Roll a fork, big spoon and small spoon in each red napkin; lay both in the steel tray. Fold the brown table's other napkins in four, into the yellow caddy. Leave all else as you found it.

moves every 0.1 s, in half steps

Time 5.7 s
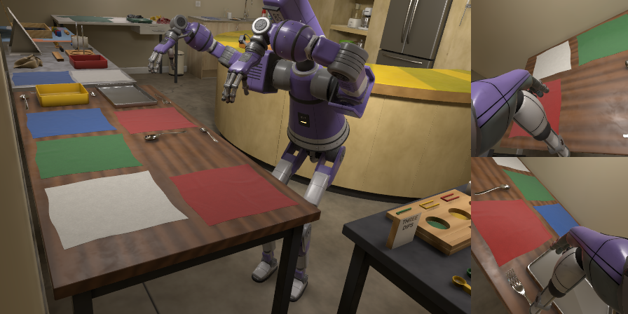C523 R423587689500600500442500418096t515488623i521606624m504606625r487607622e497574723 L506574553500600500558500582096t515512623i521394624m504394625r487393622e585538535

hold
R500496500 L500496500
R500486500e489508494 L500484500e491510495
R500472500e482506491 L502470501e486510492
R500460500e481494490 L500458500e486498497
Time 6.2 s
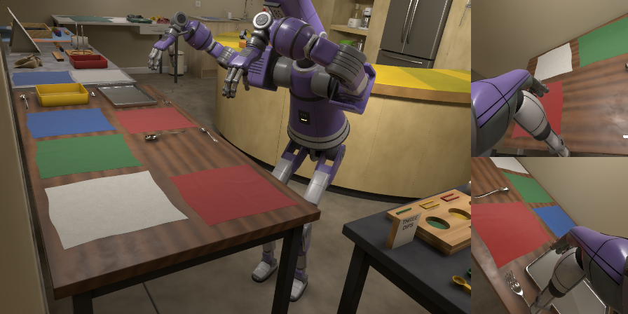C523 R423582689500600500442500418096t515488623i521606624m504606625r487607622e495574722 L506569553500600500558500582096t515512623i521394624m504394625r487393622e583539534

R500452500500500500500e478488486 L499450502e486490501
R500450500e480482487 L501450503499500502500e487484502
R500452500e485474490 L500454500e494476503
R500456500500500500500e489472492 L500456500e495474504
R500458500e490472493 L500456500e494474506
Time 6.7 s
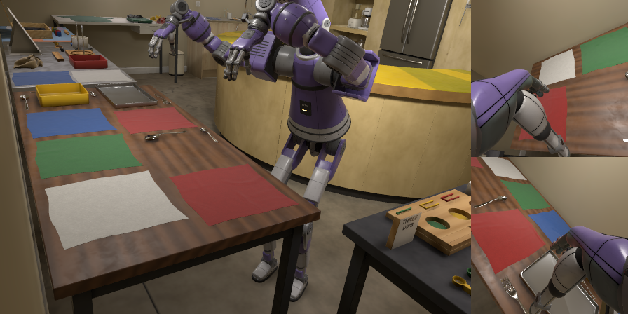C523 R423569689499600499442499418096t515488623i521606624m504606625r487607622e490569719 L506555554499600500558501582096t515512623i521394624m504394625r487393622e581534535

R500460500e490472493 L500458500498500499500e494474506
R500454500e490468493 L500454500e496472507
R500458500e492470494 L502458501e496474507
R502464501e494472494 L500464500e499476506
R500460500e494468494 L500462500e498474508
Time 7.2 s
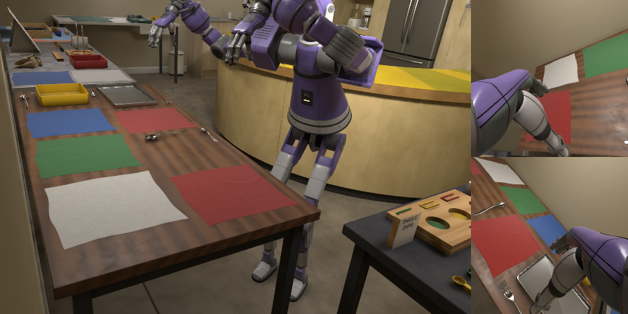C523 R423558689500600499442499418096t515488623i521606624m504606625r487607622e488561717 L506544554500600499558501582096t515512623i521394624m504394625r487393622e580526537

R498456499e490466493 L500458500e497476510
R498466499e490474490 L498468499e494486511
R500480500e497480494 L498484499503500499500e497494510
R499492497e497492494 L497496496e496506507
R499502497501500498500 L499506497e497514501
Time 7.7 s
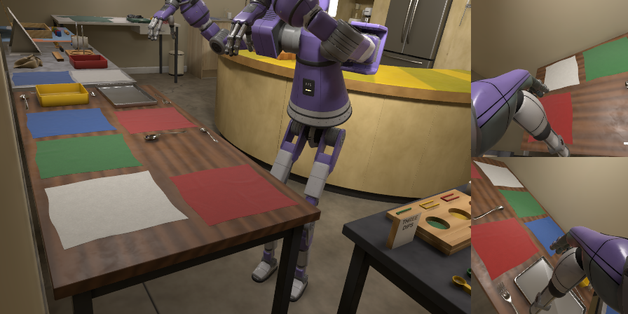C523 R423552689500600500442500418096t515488623i521606624m504606625r487607622e486554715 L506539553500600501558499582096t515512623i521394624m504394625r487393622e579523539

Le496510500
hold
hold
R499512506500504500500t500502501i500498501m500498500r500498500
R494528511500506500500t500507501i500493501m500492500r500492500e519510515
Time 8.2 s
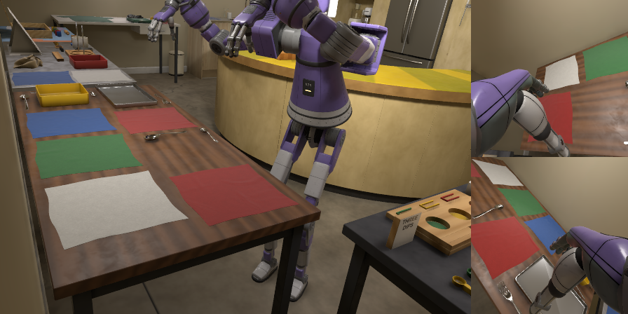C523 R423554690500600500441500419096t515489623i521604625m504605625r487605622e486555715 L506539553500600500558500582096t515512623i521394624m504394625r487393622e579525539

R491542516500510500500t500511501i500489501m500488500r500488500e525516518
R491550520500512500500t500512500i500487500m500488500r500488500e525524513
R492552519499512502500t500512500i500489500m500488500r500488500 L500498500
R491556518501512503500t500512500i500489500m500488500r500488500
R491556516500512500500t500514500i500488500m500488500r500488500
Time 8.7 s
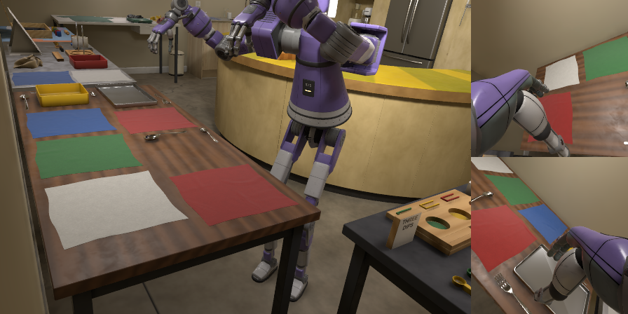C523 R420568694500600500432500426061t515508624i521585626m504585625r488585622e493562719 L506539553500600500558500582096t515512623i521394624m504394625r487393622e579525539

R492556514500512500500t500513500i500489500m500488500r500488500
R495556513500512500500t500511500i500488500m500488500r500488500
R495556513500514500500t500508500i500495500m500495500r500495500
R494556511500514500500t500502500i500495500m500495500r500495500
R495558509499512502500t500502500
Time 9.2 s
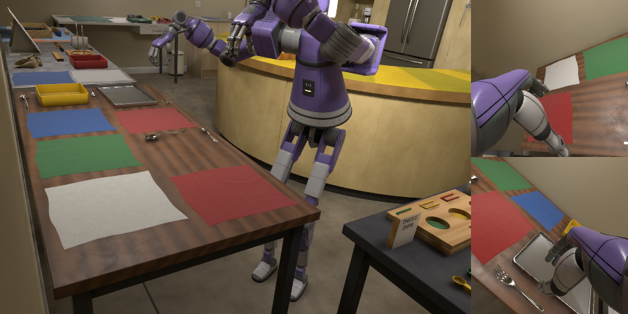C523 R419583698500600500424500435036t515521624i521572626m504572625r488572622e499569719 L506539553500600500558500582096t515512623i521394624m504394625r487393622e579525539

R496558507499512502500i500497500m500498500r500498500
R498556504502512501500t500508499i500494499m500497499
R499556502502512501500t500501500i500499500m500499500
R499558502500510500500i500501500
R499558502500508500500
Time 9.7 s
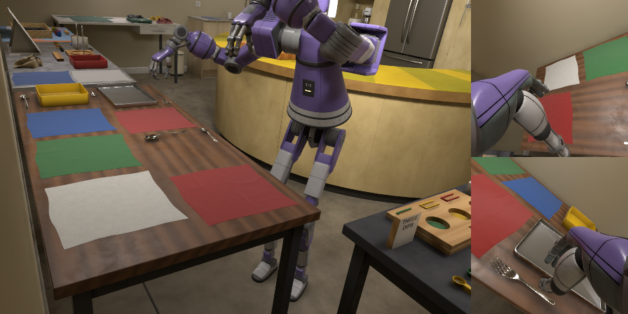C523 R418599699500600500418500443031t515524624i521569625m504570625r488571622e504577718 L506539553500600500558500582096t515512623i521394624m504394625r487393622e579525539

R500558500499506502500
R500558500499506502500i500501500
R500556500500506500500
R500542500500506500500
R501530498
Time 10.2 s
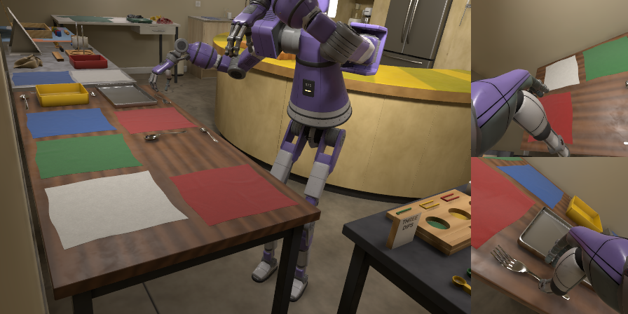C523 R418613699500600500415500448032t515523624i521570625m504570625r488571622e508582716 L506539553500600500558500582096t515512623i521394624m504394625r487393622e579525539

R500512500
hold
R500500500
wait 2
R500504500
R501510498
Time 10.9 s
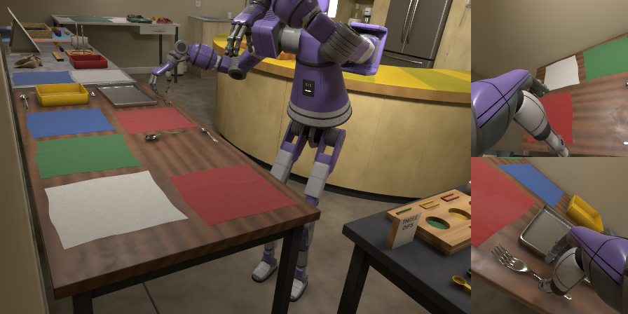C523 R418614698500600500415500448032t515523624i521570625m504570625r488571622e509583716 L506539553500600500558500582096t515512623i521394624m504394625r487393622e579525539

R501512498
R499510497
R499510497
R500512500
R500512500
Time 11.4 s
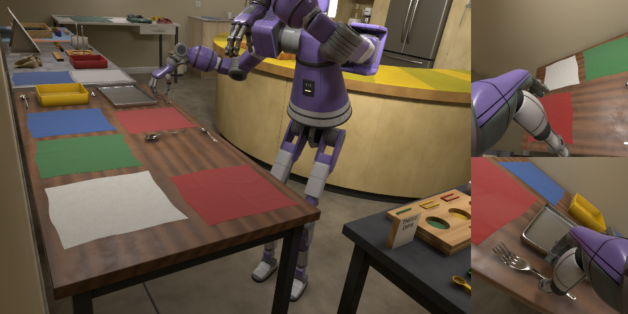C523 R418617698500600500415500448032t515523624i521570625m504570625r488571622e509584715 L506539553500600500558500582096t515512623i521394624m504394625r487393622e579525539

R500512500
R500510500
R500510500
R500512500
R500512500
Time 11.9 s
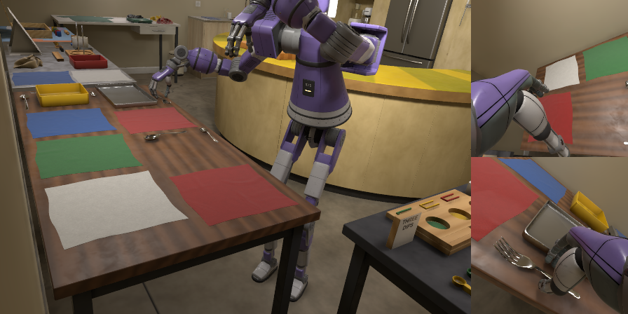C523 R418621698500600500415500448032t515523624i521570625m504570625r488571622e510585715 L506539553500600500558500582096t515512623i521394624m504394625r487393622e579525539

R500510500
R500508500
R500508500
R500506500m500501500
R498506499
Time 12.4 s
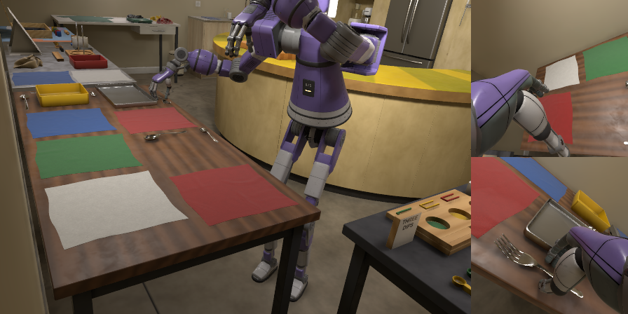C523 R418622698499600500415500448032t515523624i521570625m504569625r488571622e510586714 L506539553500600500558500582096t515512623i521394624m504394625r487393622e579525539

R500500500m500502500
R500500500
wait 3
Rm500502501
Rt500505500i500495500m500496500r500495500
hold
Rt500505500i500495500m500495500r500495500
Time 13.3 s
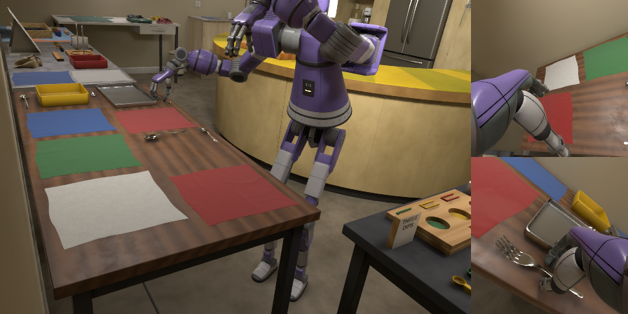C523 R418622698500600500415500448024t515527624i521566625m504566625r488567622e510586714 L506539553500600500558500582096t515512623i521394624m504394625r487393622e579525539

R500502500t500505500i500495500m500495500r500495500
Ri500495500m500495500r500495500
Rt500505500i500495500m500495500r500495500
Rt500505500i500495500m500495500r500494500
Rt500506500i500495500m500495500r500494500
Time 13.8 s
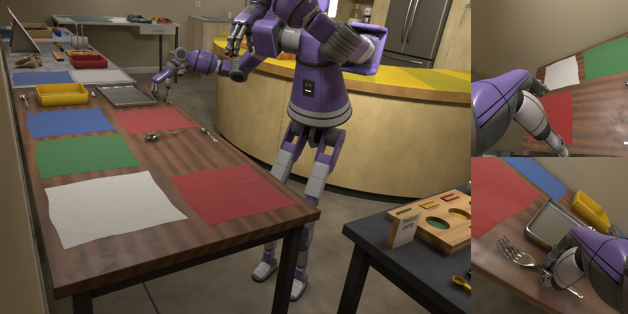C523 R418622698500600500415500448014t515531625i521559626m504560625r488560622e510586714 L506539553500600500558500582096t515512623i521394624m504394625r487393622e579525539

Rt500506500i500495500m500495500r500494500
Rt500507500i500494500m500495500r500494500
Rt500507499i500494500m500495500r500495500
Rt500504499i500498500m500499500r500495500
Rt501510496i500496497m500499498
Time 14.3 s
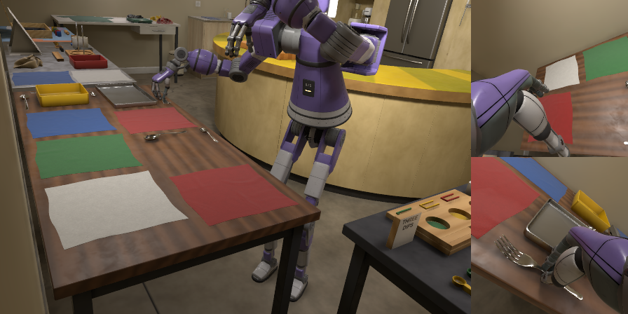C523 R418622698500600500415500448004t515534625i521554626m504554626r487551622e510586714 L506539553500600500558500582096t515512623i521394624m504394625r487393622e579525539

R500500500t502520492i499491495m500496497r500497499
R502494501t503529487i499486493m500493496r501496498
R504488502t503530486i498483492m501492496r501496498
R502484501t503528487i498482492m501492496r501496498
R500480500
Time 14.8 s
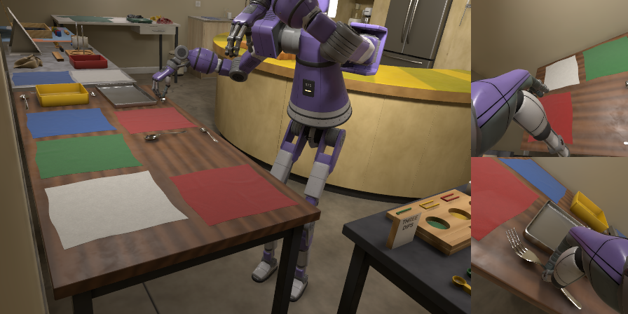C523 R419620698500600500415500448001t516539624i516555625m504554624r488547620e510585715 L506539553500600500558500582096t515512623i521394624m504394625r487393622e579525539

R500474500t502527488i503480491
R500470500
R500468500
R500466500t500526488i496482491
R498464499
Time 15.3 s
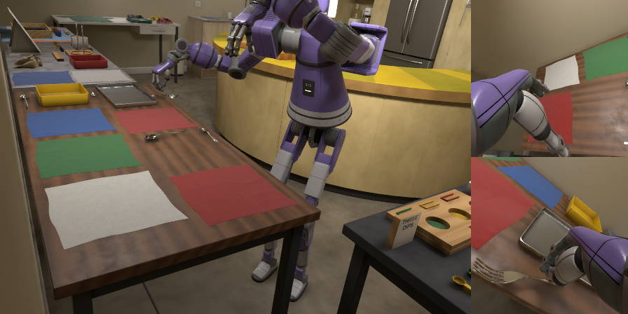C523 R419611698500600500415500448000t514549620i524545622m504553624r488546620e509583716 L506539553500600500558500582096t515512623i521394624m504394625r487393622e579525539

R500468500t505518491i496491496r500501500
R500470500i496496498
R500478500i496495498
Ri497492496
R500498500i499491496
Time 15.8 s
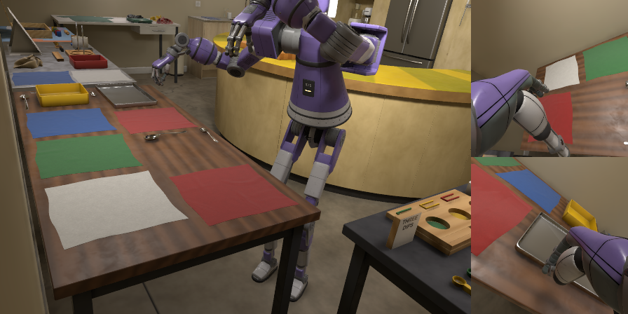C523 R418606698500600500415500448000t511550620i519546622m504555625r488547620e507580717 L506539553500600500558500582096t515512623i521394624m504394625r487393622e579525539

Rm501491496
Rt506513494i500493497m501492497r500501500
Rt502504498i498499500m500495499r500502501
Rt501496501i499504502m499497500r499503501
Rt501492503i500505503m499499500
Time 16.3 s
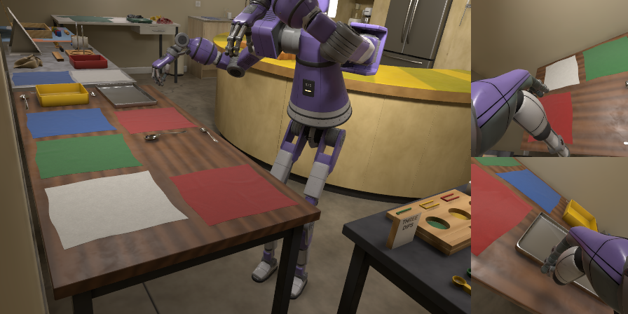C523 R419606698500600500415500448000t512549620i522546623m503554626r488549621e507580717 L506539553500600500558500582096t515512623i521394624m504394625r487393622e579525539

Rt501493502i501505502m500499500 B499499500
Rt501493502 B495496500
Rt501495501i501503501m500498500 B490491500
Rt501495501 B485486500
Ri502505502 B480482500
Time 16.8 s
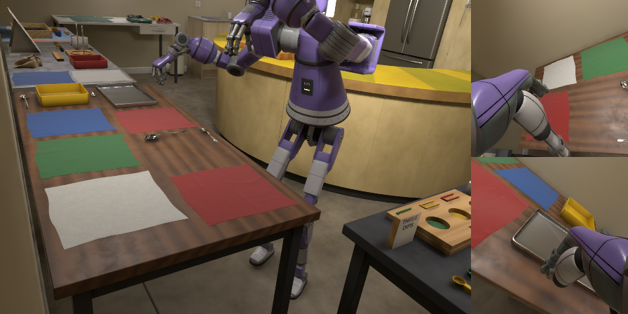C523 R418605704500600500415500448000t511547620i522546624m503553626r487550621e507580722 L505539559500600500558500582096t515512623i521394624m504394625r487393622e578525544

B475478501
Rt501496501 B471474501
B468471500
B465468500
Rt500503499i500498499m501498499 B462465501
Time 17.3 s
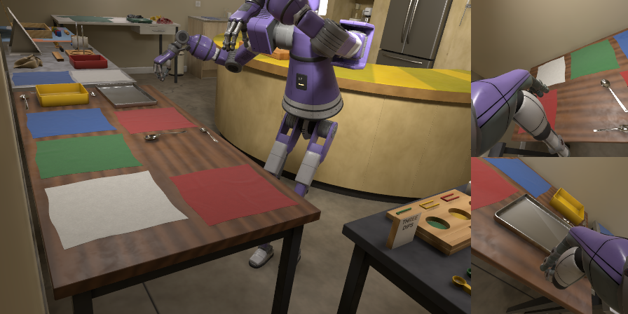C523 R415605727500600500415500448000t512543621i524550626m503552626r487550621e504580744 L503539582500600500558500582096t515512623i521394624m504394625r487393622e576525566

Rt501514494i499491496m501495497r501499500 B459463501
Rt502523489i496486493m501492495r501497499 B458462500
Rt501514494i498493497m501494497r500498499 B458463500
Rt500503499i499501501m501496498r500501500 B459463501
Rt499494502i500507503m501498499 B459463501
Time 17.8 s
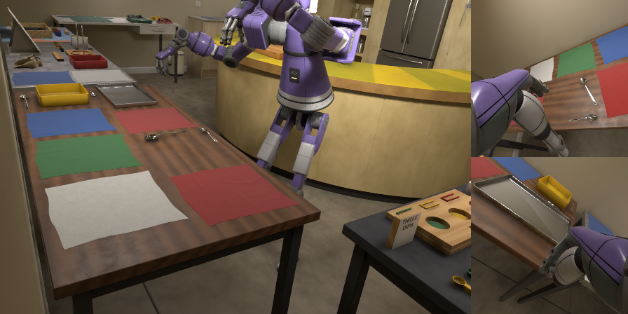C523 R411605757500600500415500447000t513548620i524546624m504553626r488549620e500580774 L499539612500600500557500582096t515512623i521394624m504394625r487393622e572525596

Rt499494502m500498499r500502501 B461465501
Rr500502501 B464467500
Rt500496501 B466469500
B469472500
B472475501
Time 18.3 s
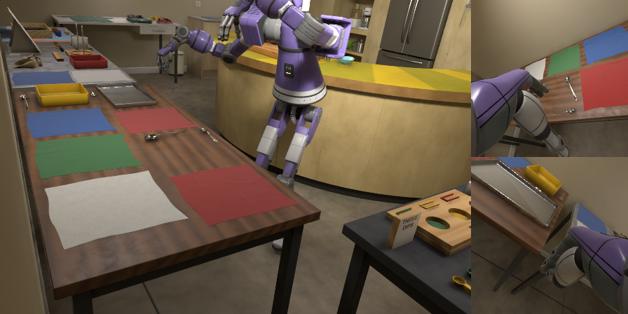C523 R408606780500600500415500447000t512546620i523547625m504553626r488551621e497580800 L496539635500600500557500582096t515512623i521394624m504394625r487393622e569525622

Rt500497501i501504501 B477480501
B482484500
R500498496501500498500t500497501 B487488500
B493493500
hold
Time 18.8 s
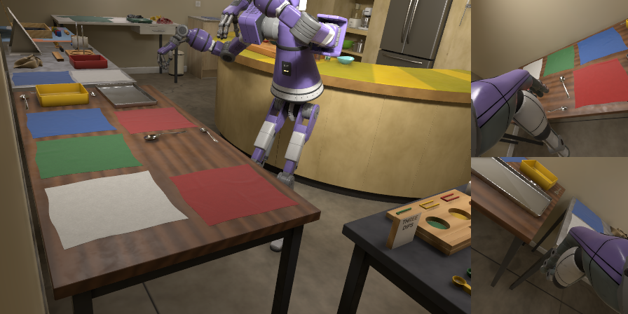C523 R406606792501600500415500447000t511545620i523546624m504553625r488551621e495580811 L495538648500600500557500582096t515512623i521394624m504394625r487393622e568525634

Rt500497501
hold
hold
hold
R514504483500498500500t499496501i503506502m500499500 L514512494e520500488
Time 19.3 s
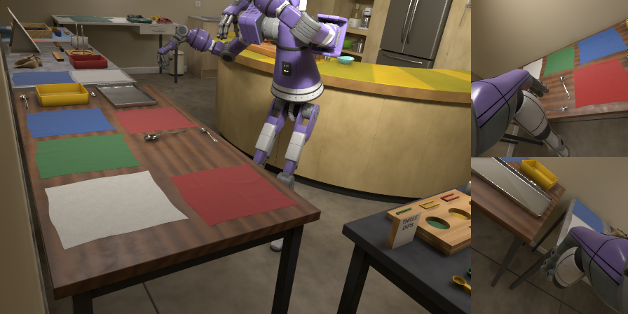C523 R407606791500600500415500447000t511545620i523546624m504553625r488551621e495580811 L495539647500600500557500582096t515512623i521394624m504394625r487393622e568525634

R529508459500496500500t499490502i502511503m500505500r499506501 L534528484e545498476
R543510441500494500500t499481503i503518504m500510501r500511500 L552538476e567498468
R552512433500492500500t500479502i501522502m500514500r500519500 L562544474e579496467
R555518432500492500500t502485501i500518501m500512499 L564550473e587494469
R551520434498492499500i500511498m500510499 L563550472e586496476
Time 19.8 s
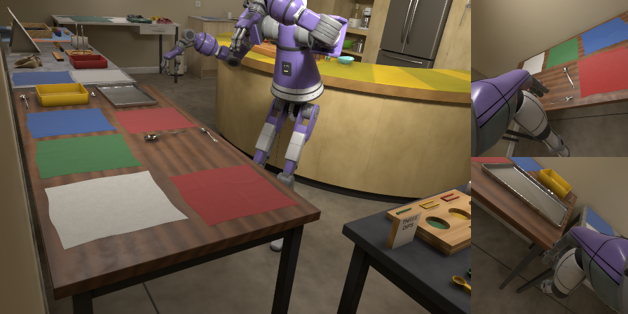C523 R419609775500600501419500442031t512522623i524569628m503567625r488570622e503586810 L510551641500600500557500582096t515512623i521394624m504394625r487393622e585524626

R550518436498492499500t502498501i498505498r500503500 L565548472e583508481
R548518440500494500500i498502499 L564546473e577524484
R548522444498492499500t501501501 L563548475e575532488
R547522446498492499500t501501500 L564548473e576532493
R545520449500494500500i499499499 L564546473e578530499
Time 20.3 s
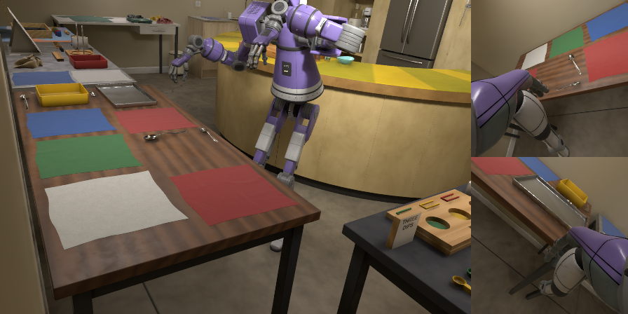C523 R433615759500600500423500437035t513522624i522572626m503572625r488571622e510591808 L528563633500600500557500582096t515512623i521394624m504394625r487393622e608530622

R545522454500494500500t501500500 L566548474500498500500e580530504
R544524456t502500500i499499499 L566548474500496500500e581528510
R543526457t501500501 L566548474500496500500
R542528459498498499500 L565548476500496500500
R544530460 L568548475501496498500
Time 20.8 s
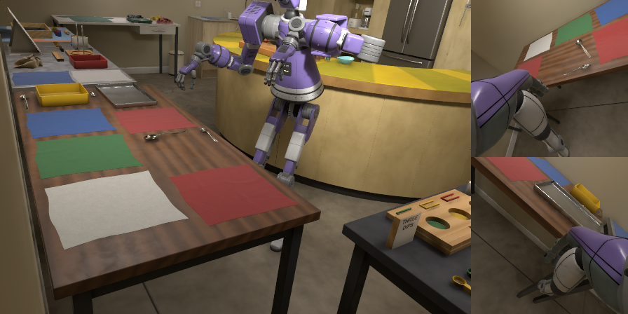C523 R445622747500600500424500435034t515522624i521571625m503572625r488571622e518596805 L546577627499600500555500584096t515512623i521394624m504394625r487393622e630537625

R543530462500496500500 L568546475501496498500
R541530465 L568546475500496500500
R542532468 L567544477498496499500
R540532472500498500500 L567544477498496499500
R539534473500496500500 L567544477500496500500
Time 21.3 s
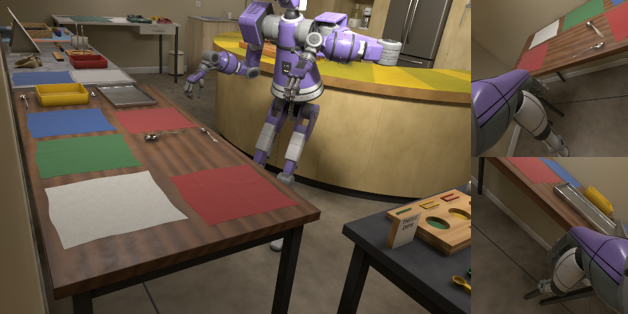C523 R456630738500600500426500433034t515522625i521571625m503572625r488571622e528599802 L564589620500600500552500586096t515512623i521394624m504394625r487393622e651541636

R537534477 L564544478500496500500
R529526484 L552534483
R519518490500498500500 L535522489500498500500
L516510495
R501504498
